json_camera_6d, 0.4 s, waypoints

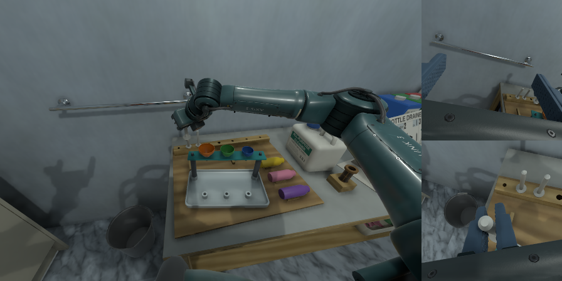R -98 -52 532, -44 26 86, 77 -38 51, 10. L -368 -88 102, -10 -44 89, 99 -12 5, 110. Base. Head -12 36. Camera 514, 0 -81 -59
{"right": {"position": [-0.098, -0.052, 0.532], "rotation": [-0.464, -0.885, 0.031, 0.767, -0.384, 0.513], "gripper": 0.010}, "left": {"position": [-0.368, -0.088, 0.102], "rotation": [-0.082, -0.888, -0.452, 0.992, -0.117, 0.049], "gripper": 0.110}, "base": [0.000, 0.000, 0.000], "head": [-0.208, 0.630]}

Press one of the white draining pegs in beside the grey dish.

{"right": {"position": [-0.048, 0.002, 0.459], "rotation": [-0.468, -0.883, 0.035, 0.765, -0.385, 0.517], "gripper": 0.000}, "left": {"position": [-0.368, -0.088, 0.102], "rotation": [-0.082, -0.889, -0.451, 0.992, -0.117, 0.050], "gripper": 0.110}, "base": [0.000, -0.001, 0.000], "head": [-0.204, 0.629]}
